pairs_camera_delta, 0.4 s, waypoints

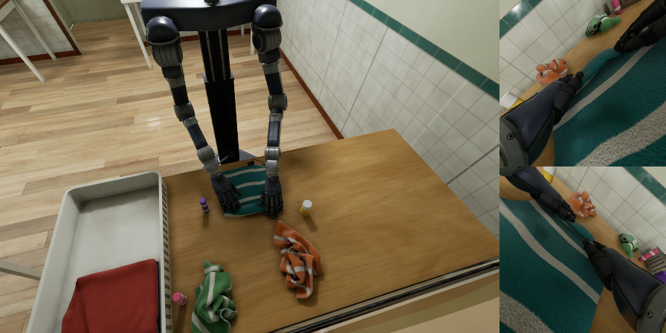R -98 146 1075, 16 70 69, 47 56 -68, 29, tips 56 104 74, 26 143 98, 4 153 103, -18 144 97, -40 123 85. L 86 173 1071, -3 78 63, -1 -63 78, 30, tips 56 -104 75, 27 -143 97, 4 -154 101, -17 -145 97, -40 -123 85. Base. Camera 1733, -1 -59 -80

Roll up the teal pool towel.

R: position x=+2 y=+6 z=-18 rotation rx=-1.3 ry=+0.3 rz=-0.3 grip=-1 thumb thumb_x=+0 thumb_y=+0 thumb_z=+0 index index_x=+0 index_y=+0 index_z=-1 middle middle_x=+0 middle_y=-2 middle_z=+2 ring ring_x=+0 ring_y=-1 ring_z=+1 little little_x=+0 little_y=+0 little_z=+0 | L: thumb thumb_x=+0 thumb_y=+0 thumb_z=+0 index index_x=+0 index_y=+0 index_z=+0 middle middle_x=+0 middle_y=+0 middle_z=+0 ring ring_x=+0 ring_y=+0 ring_z=+0 little little_x=+0 little_y=+0 little_z=+0 | base forward=+0 left=+0 turn_left=+0.0
